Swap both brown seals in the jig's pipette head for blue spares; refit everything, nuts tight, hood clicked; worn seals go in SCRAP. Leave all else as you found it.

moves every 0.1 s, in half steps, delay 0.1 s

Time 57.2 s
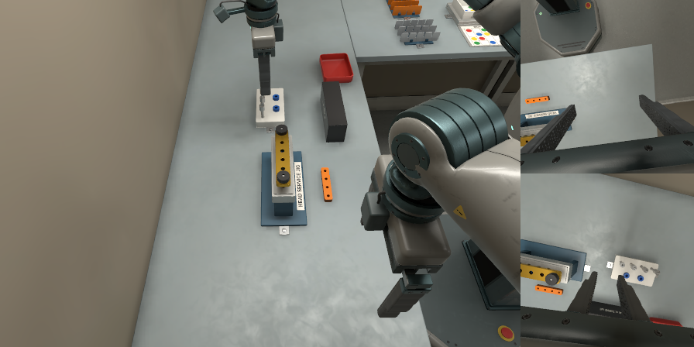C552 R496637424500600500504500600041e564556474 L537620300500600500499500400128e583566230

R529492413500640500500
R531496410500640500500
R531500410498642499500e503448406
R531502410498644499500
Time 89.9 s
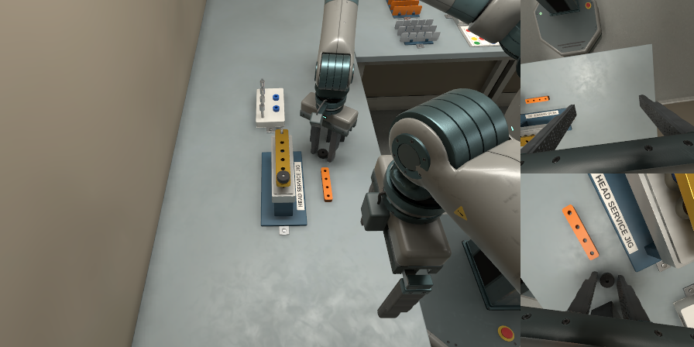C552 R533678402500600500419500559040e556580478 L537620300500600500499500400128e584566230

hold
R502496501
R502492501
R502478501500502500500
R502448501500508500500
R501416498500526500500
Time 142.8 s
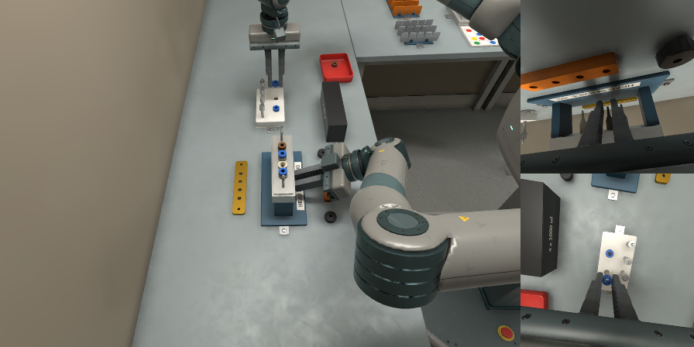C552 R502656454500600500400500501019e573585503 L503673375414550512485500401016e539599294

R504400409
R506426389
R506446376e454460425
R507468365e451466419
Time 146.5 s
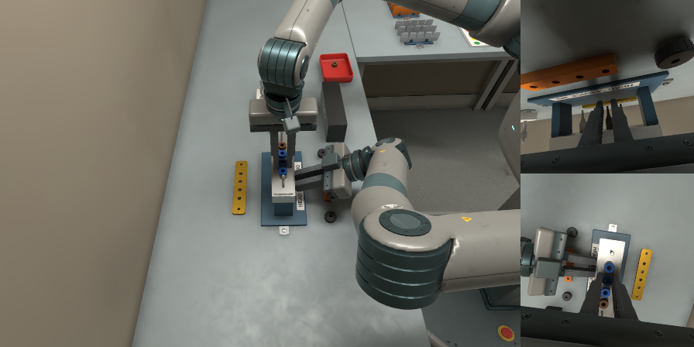C552 R505651374499600500400499501019e546576448 L503672374414550512485500401016e539599295

hold
hold
L498498499
hold
L498500499
L498500499
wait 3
R502512501 L500498500500500500484
R502502501
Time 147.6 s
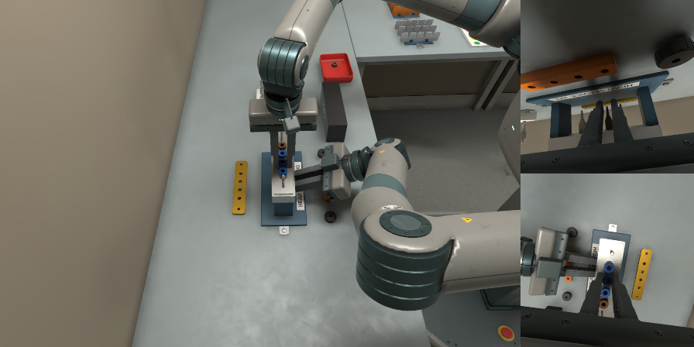C552 R505651374499600500400499501019e546576448 L503673374414550512485500401016e539600294

R502498501
hold
R502496501
R502492501
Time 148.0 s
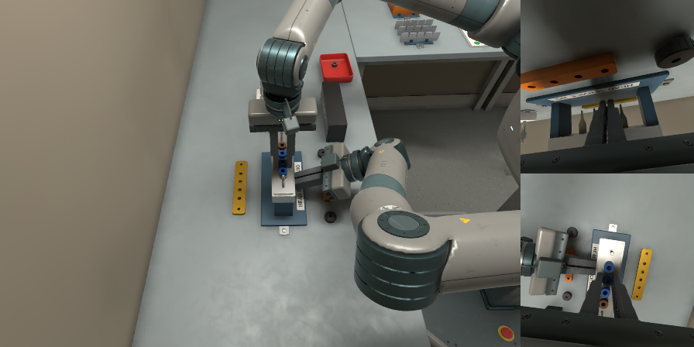C552 R505651374500600500400500501019e546576448 L503673374414550512485500401004e539599294

hold
hold
hold
hold
R503498499500500500512 L501502498501500498512
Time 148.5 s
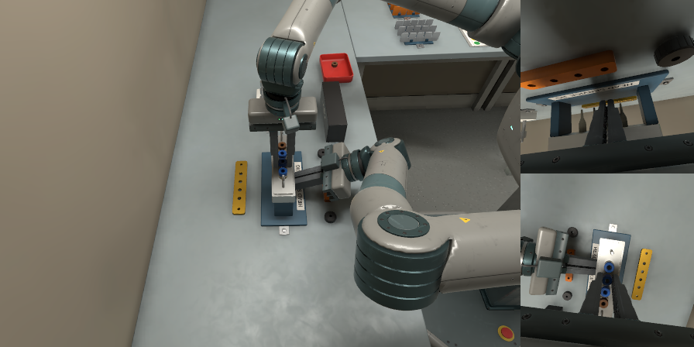C552 R505650374500600500400500501019e546576448 L503672374414550513485500401004e539599294

L505502498
R503496499 L528500495e500502500
R504488502 L555500496e498506508
R504464514 L570498502e496510523
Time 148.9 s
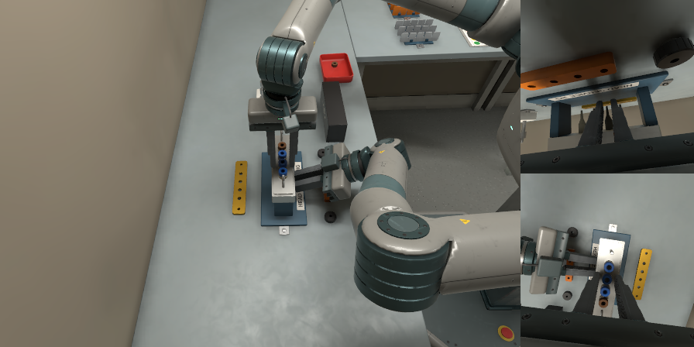C552 R505650374500600500400500501031e546576448 L505673374415550513485500401016e539599294

R503446531 L570498518e495518538
R503460561 L549498543e494520556
R502492583 L525500564e496516571
R502530572 L491498566e497506560
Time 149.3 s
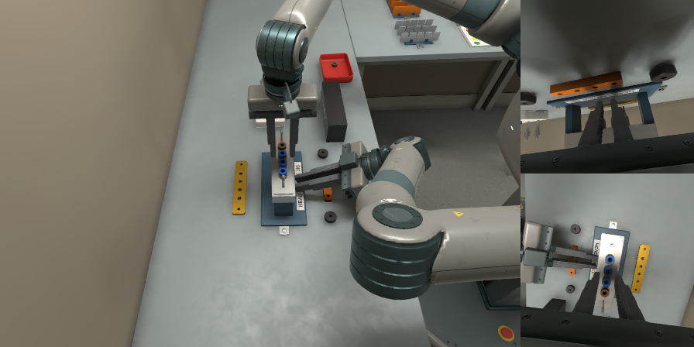C552 R505644378500600500400500501031e548573452 L514672376415550513485500401016e539601299

R502548542 L468498555e500502538
R502542513 L456500535e500500513
L454500518e500498500
L454496509e500496491
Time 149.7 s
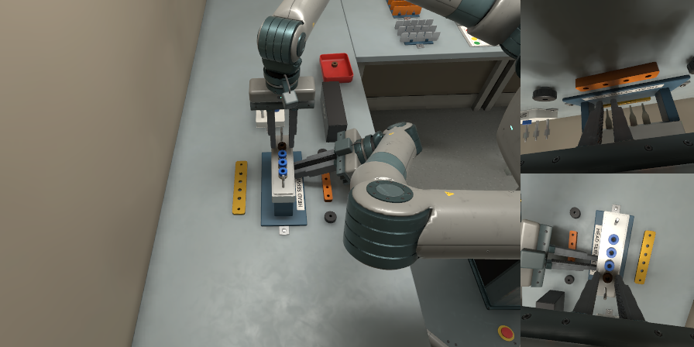C552 R505650387500600500400500501031e549576460 L510673386415550512486500401016e538602307

L458496507e500496491
L471498503
hold
L496498500
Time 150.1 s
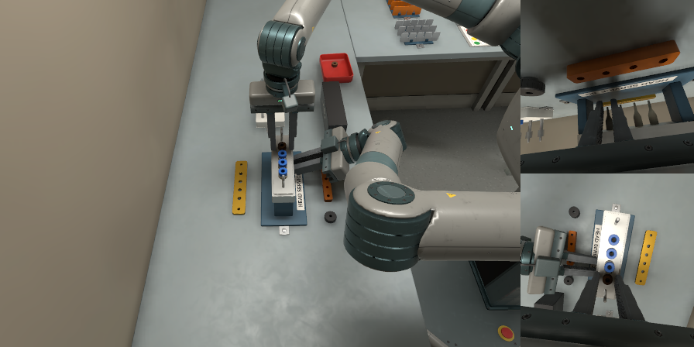C552 R505651387500600500400500501031e549576460 L503673387414550512486500401016e538601306

hold
hold
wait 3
L505498498
hold
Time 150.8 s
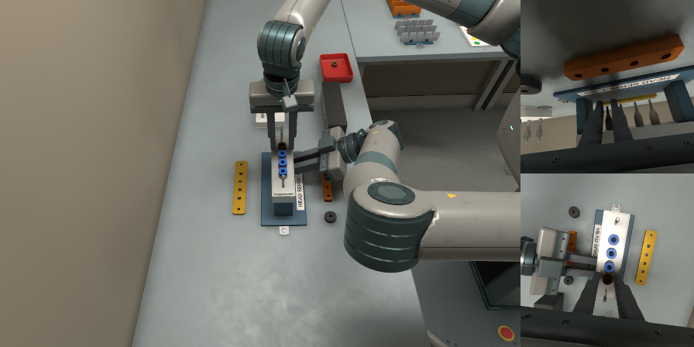C552 R505651387500600500400500501031e549576460 L503673387415550513485500401016e538601306

hold
hold
hold
R503498499502500501469 L503498499500500500484
hold
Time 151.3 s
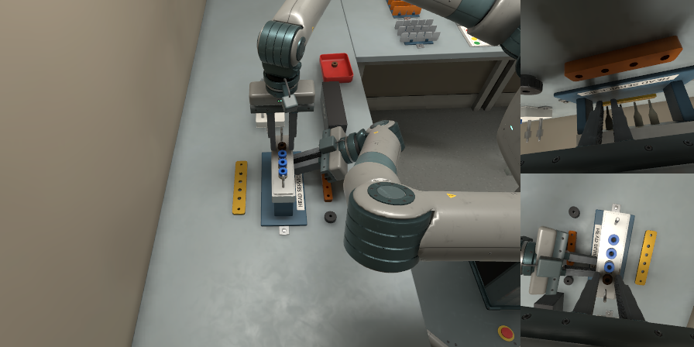C552 R505651387500600500400500501031e549576460 L503673387415550513485500401016e538601306

hold
hold
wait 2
R503480499
R503460499
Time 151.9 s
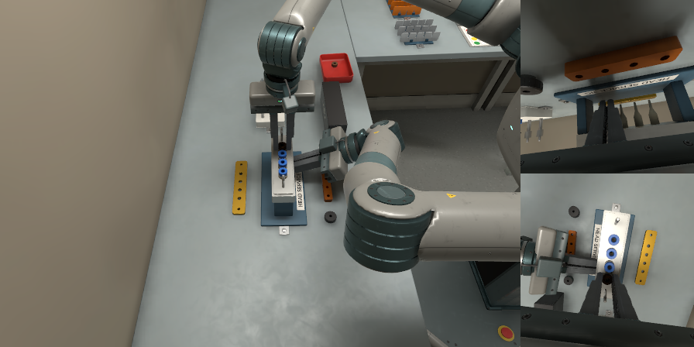C552 R505651387500600500400500501019e549576460 L503673387415550513485500401004e538601306

R501440498 L501500498
R504428502
R513430523
R525436550
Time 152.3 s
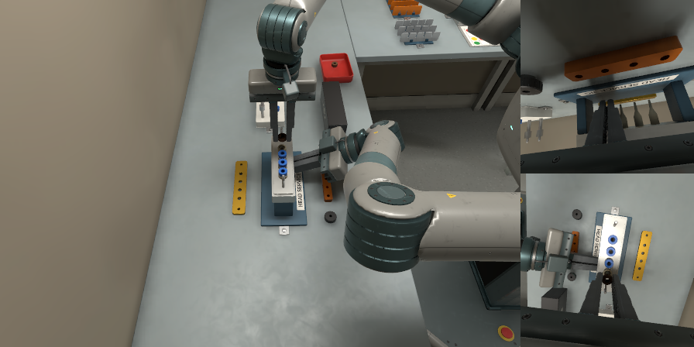C552 R505641388500600501400500501019e551571460 L503673387415550513485500401004e538601306

R541454584
R553474607e549490602
R559490621e557500613
R564496626e564508617
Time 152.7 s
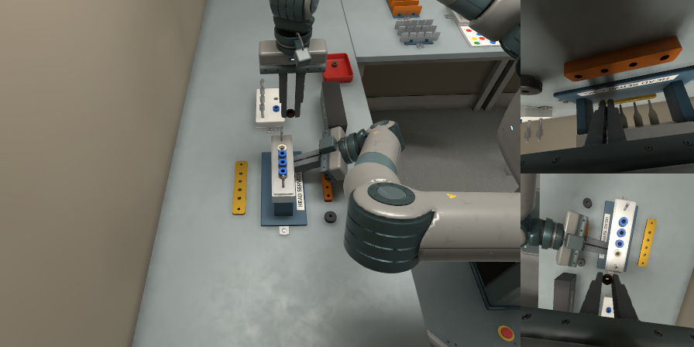C552 R511635401499600500400499501019e556569470 L503673387415550513485500401004e538601306

R564498628e569514615
R565498627e574518611
R565500627e579522607
R564498626e583524602
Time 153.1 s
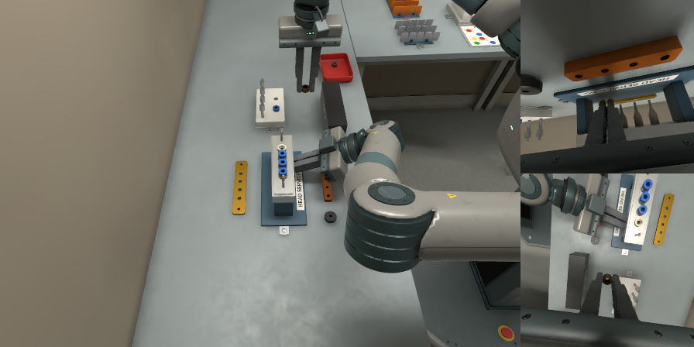C552 R522635422499600500400499501019e568570490 L503673387415550513485500401004e538601306

R564498626e588528598
R564498626e593530592
R564498626e596534587
R564498626e599540581
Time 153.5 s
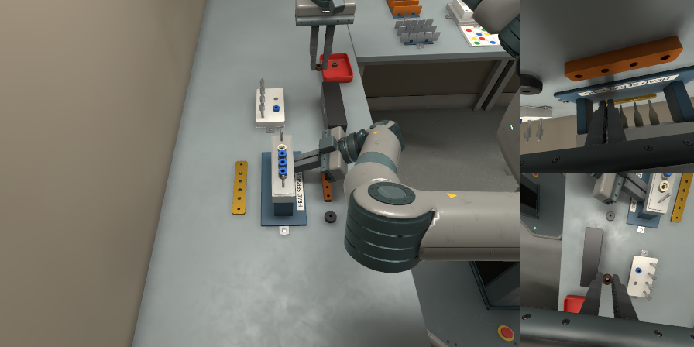C552 R532635443499600500400499501019e583574508 L503673387414550513485500401004e538601306

R563502628e602544576
R563506628e605550571
R563520623e604556564
R561536618e602560556
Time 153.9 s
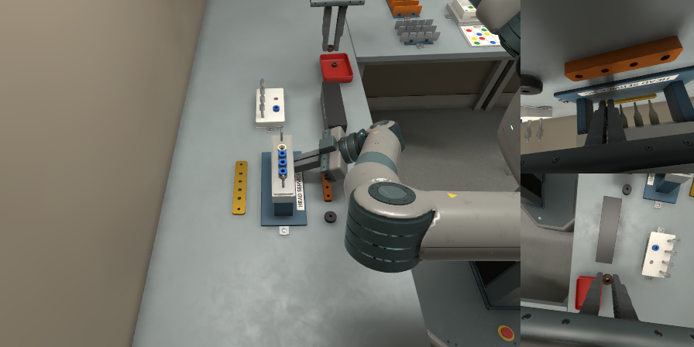C552 R542636465499600500400499501019e601581521 L503673387415550513485500401004e538601306

R555560608
R547580594
R537602575
R529618555
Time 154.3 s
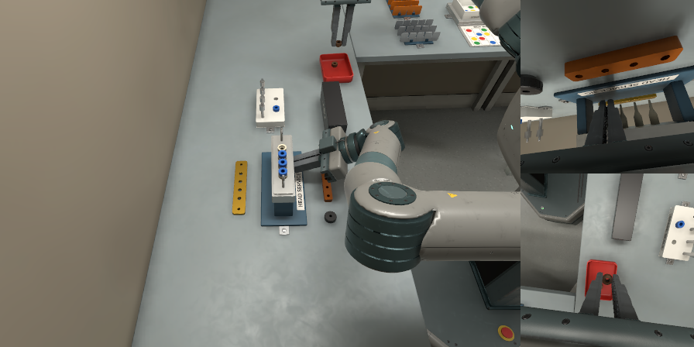C552 R550646482500600500400500501019e617592530 L503673387415550513485500401004e538601306

R520616534
R511602517
R506568506
R504534502
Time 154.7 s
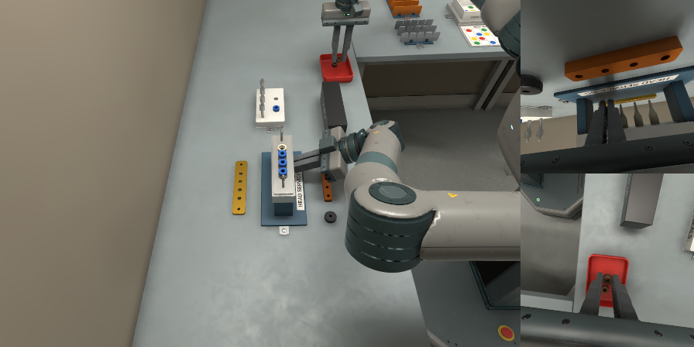C552 R553665488500600501400500501019e625600533 L503673387414550513485500401004e538601306

R503510499
hold
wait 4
R500496496
hold
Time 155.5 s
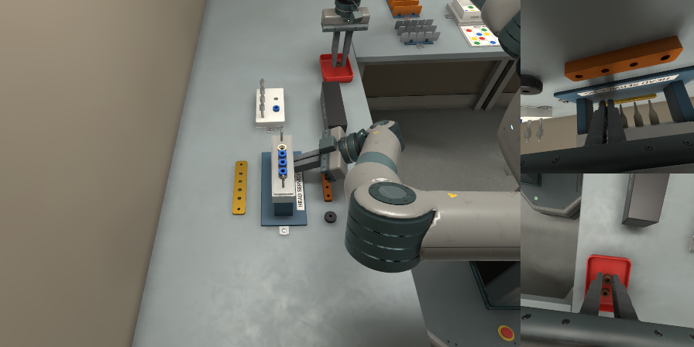C552 R554668488500600501400500501019e626602533 L503673387414550513485500401004e538601306

hold
hold
hold
R502514501 L503498499500500500512
R502530501
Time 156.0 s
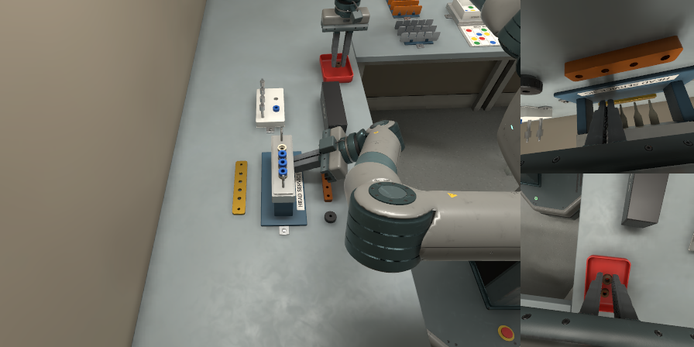C552 R553668488500600501400500501019e626602533 L503673387414550513485500401004e538601306

R503544504
R504544502
R502532501 L501498498
hold
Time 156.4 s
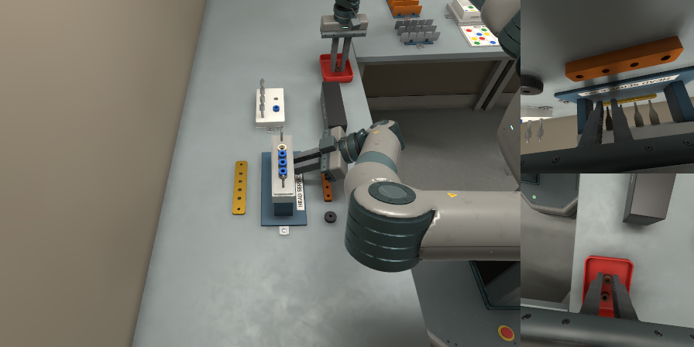C552 R553674489500600500400500501019e626603533 L503673388415550513485500401016e538601306

hold
hold
hold
R501496498500500500512
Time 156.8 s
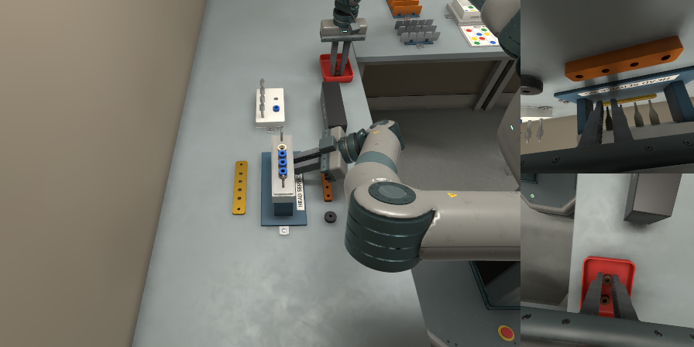C552 R553676489500600501400500501019e626603533 L503673388415550513485500401016e538601306

hold
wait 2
R504496497
R504492497
R503472499
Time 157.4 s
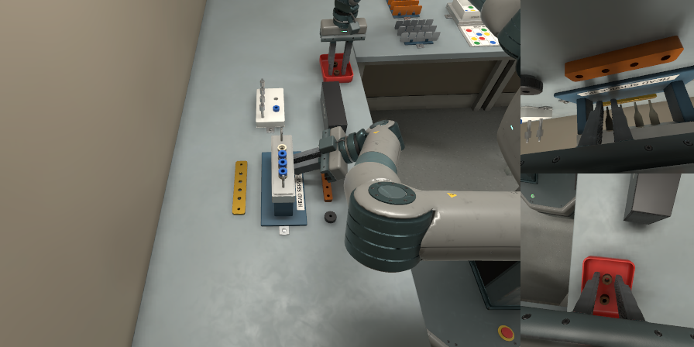C552 R553676489500600500400500501031e626603533 L503673387415550513485500401016e538601306

R501442498
R491412491e485470494
R477392476e465456490
R454398455e430446478
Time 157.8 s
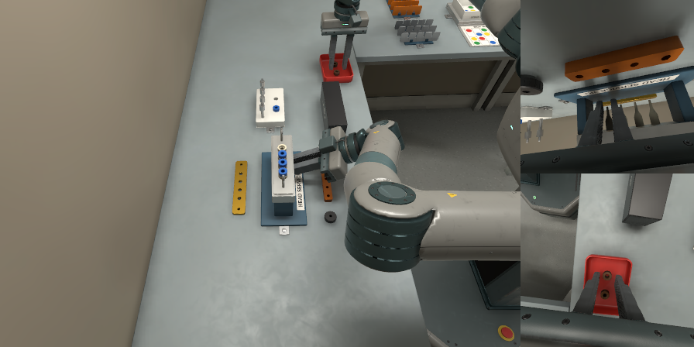C552 R553669489500600500400500501031e626602533 L503673388415550513485500401016e538601306

R430424432
R412458415
R399480406
R395492404
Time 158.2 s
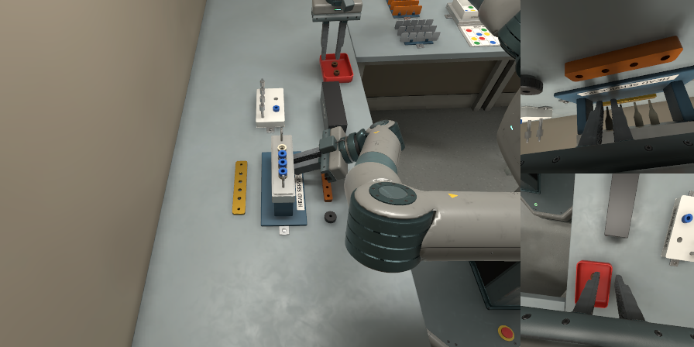C552 R543655480500600501400500501031e612593528 L503673387415550513485500401016e538601306

R394496401
R396498402
R397498401e385476419
R396500402e389478412
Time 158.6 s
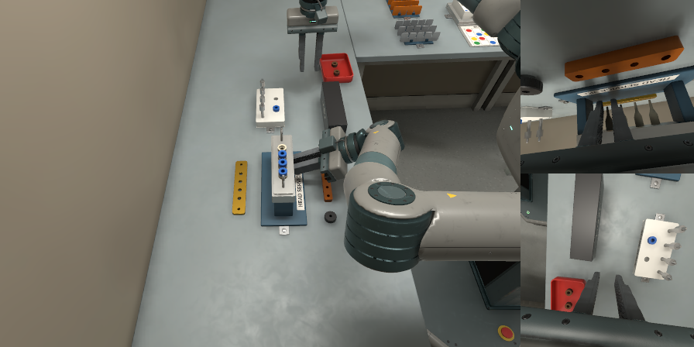C552 R525654464501600501400501501031e591587517 L503673388415550513485500401016e538601306

R396502402e392480405
R407518415e405498412
R429544434e427518433
R457564458e451532457
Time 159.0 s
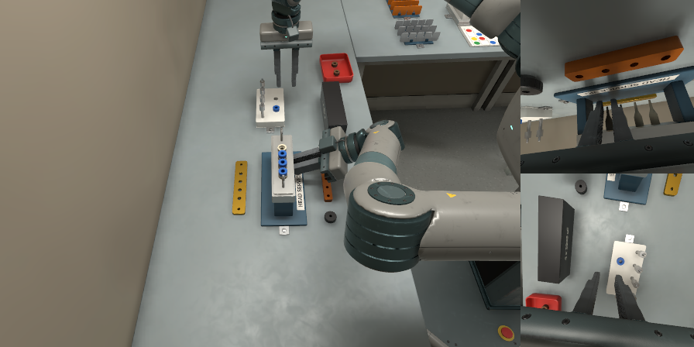C552 R508655449501600501400501501031e573583502 L503673387415550513485500401016e538601306

R479570480e474536481
R495556493
R501532498
hold
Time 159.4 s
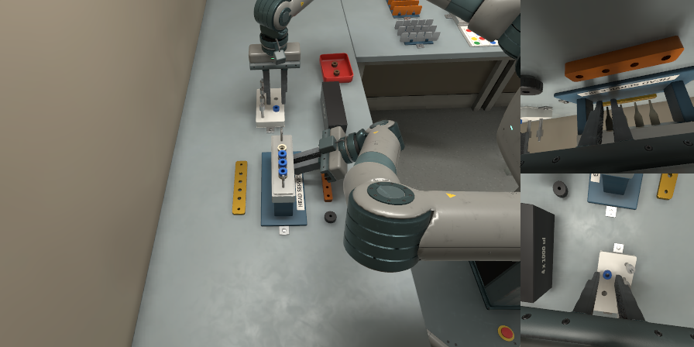C552 R502666443501600501400501501031e567588497 L503673388415550513485500401016e538601306

hold
hold
hold
R501514498
R502528496
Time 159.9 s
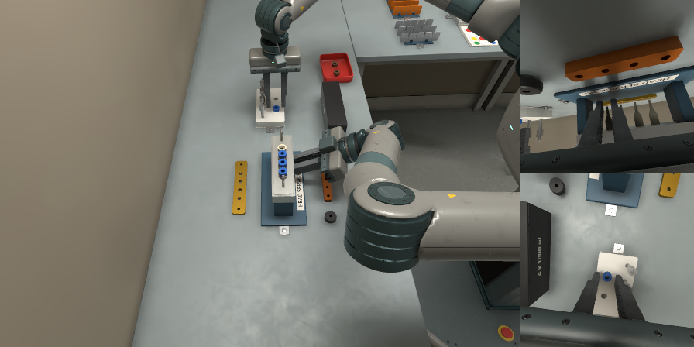C552 R502668444500600500400500501031e567589498 L503673387415550513485500401016e538601306

R502530496
hold
hold
R503498499
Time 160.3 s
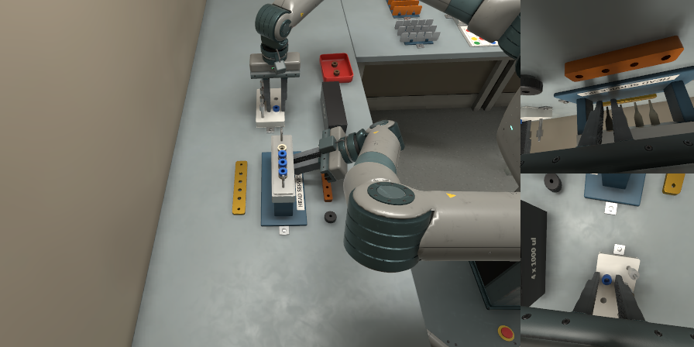C552 R502672443500600500400500501031e567591498 L503673388415550513485500401016e538601306

hold
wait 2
R503498499500498500469
hold
hold
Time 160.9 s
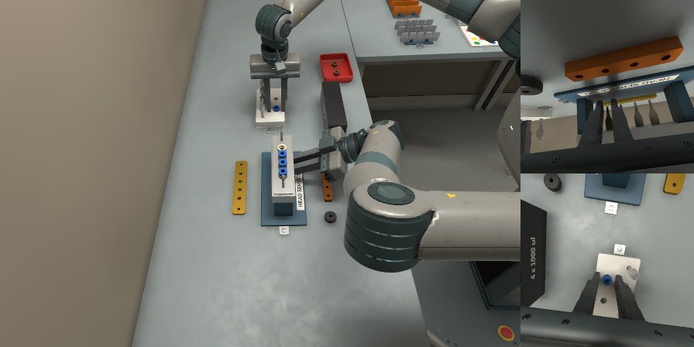C552 R502672443500600500400500500019e567591498 L503673387415550513485500401016e538601306

hold
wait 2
R501474498
R502446496
R501412494
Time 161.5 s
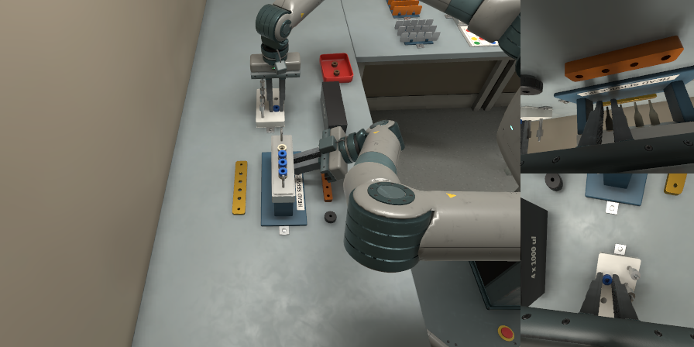C552 R502672444500600500400500500019e567591498 L503673388415550513485500401016e538601306

R502392488e502450488
R503380474e496442477
R504378459e490440467
R506386435e482440454
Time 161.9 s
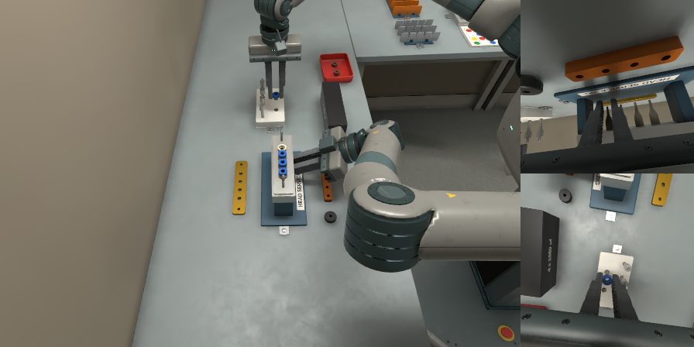C552 R502656442500600500400500500019e568584497 L503673388415550513485500401016e538601306

R506400414
R508422393
R507442379
R507464370
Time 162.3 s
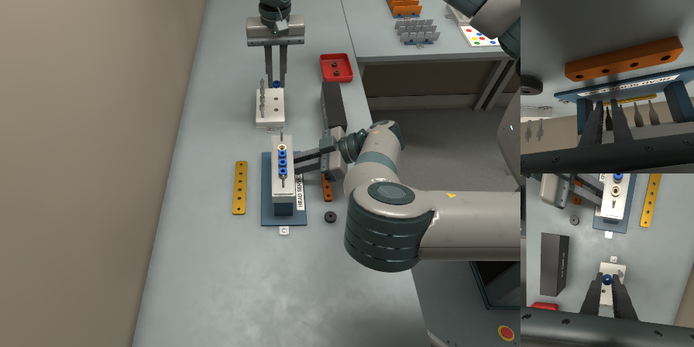C552 R503638427500600501400500500019e563573485 L503673387415550513485500401016e538601306

R509480366
R510492364e456484405
R510498364
R507512370
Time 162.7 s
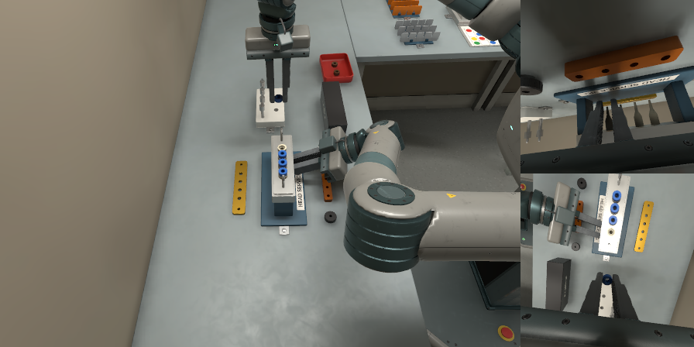C552 R504635408500600501400500500019e557570474 L503673387415550513485500401016e538601306

R507526383
R507546417
R504556455
R503560481
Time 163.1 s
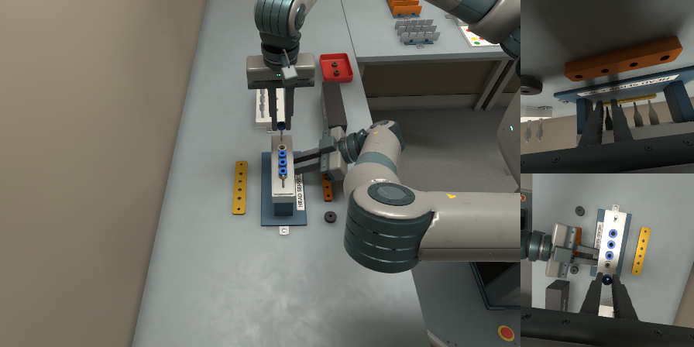C552 R505639389500600501400500500019e551570460 L503673387415550513485500401016e538601306

R502556496
R503538499
hold
hold
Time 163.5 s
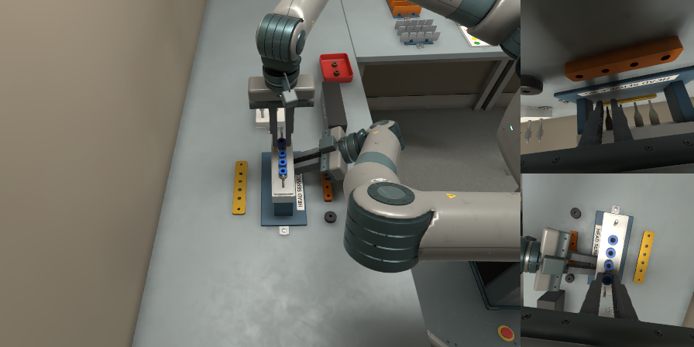C552 R505648387500600500400500500019e549575459 L503673387415550513485500401016e538601306

R503500499
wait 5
R502498501
hold
hold
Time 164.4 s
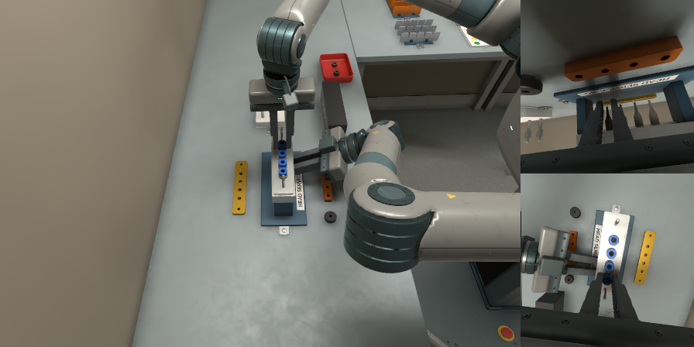C552 R505649387500600500400500500019e549576460 L503673387415550513485500401016e538601306

hold
hold
R503502499
R503506499500502500500
R503514499
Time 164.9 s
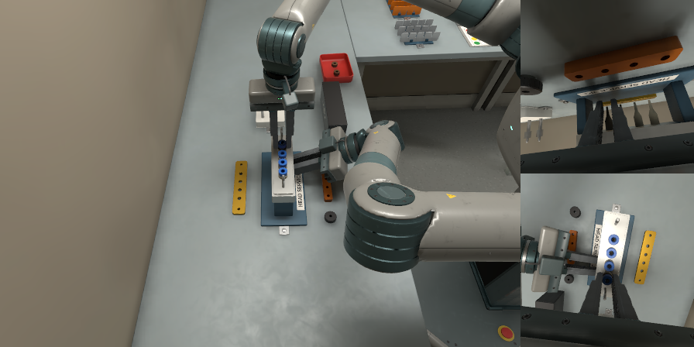C552 R505649387500600500400500500019e549576460 L503673387415550513485500401016e538601306

R501518498e496508495
R503524499
R503526499
R503526499
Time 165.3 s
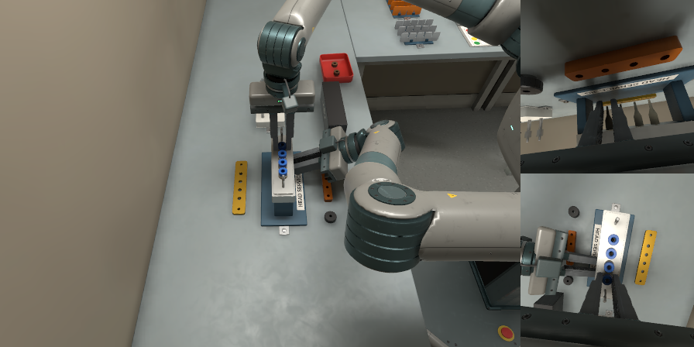C552 R505651387500600500400500501019e549576460 L503672387414550513485500401016e538601306

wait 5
L498498499
hold
hold
R503514499 L498500499500500500484
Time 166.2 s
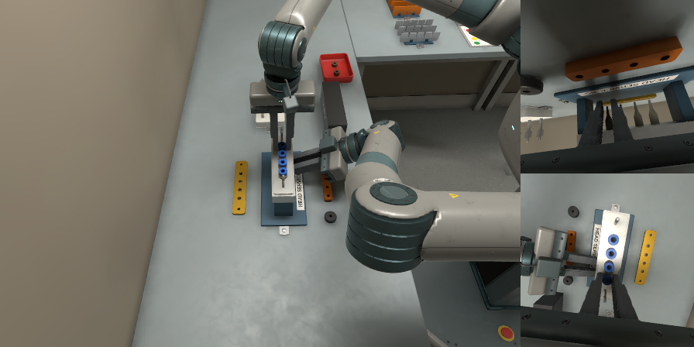C552 R505651387499600500400499501019e549576459 L503672387414550513485500401016e538601306

R503502499
R503498499
hold
R503496499
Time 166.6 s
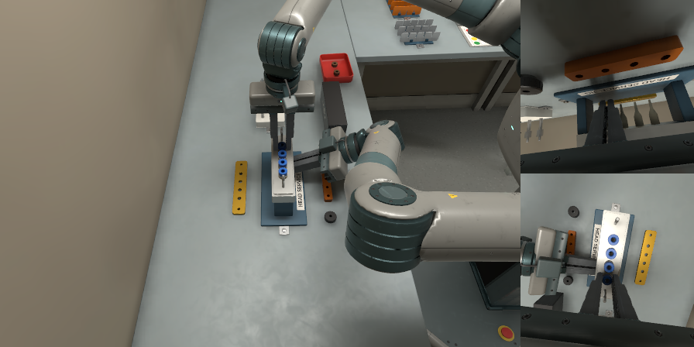C552 R505651387500600500400500501019e549576459 L503672387414550513485500401004e538601306

R503494499
hold
hold
R503496499500500500533 L501500498500500500512
R503498499 L504500497
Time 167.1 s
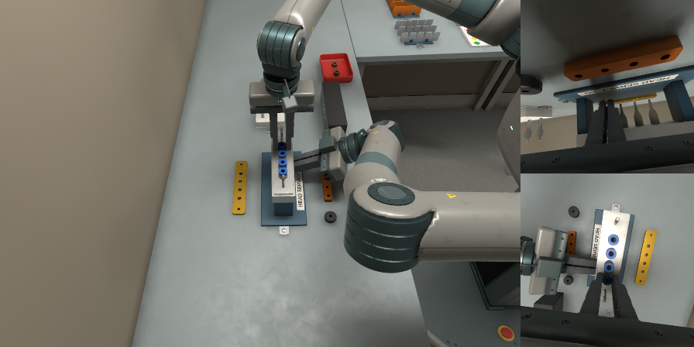C552 R505651387500600500400500501019e549576460 L503672387414550513485500401016e538601306

R503496499 L528500495
R503490499 L554498489e500506504
R503464499 L571492479500500496500e500500496
R499436497 L568484462500500491500e503486479
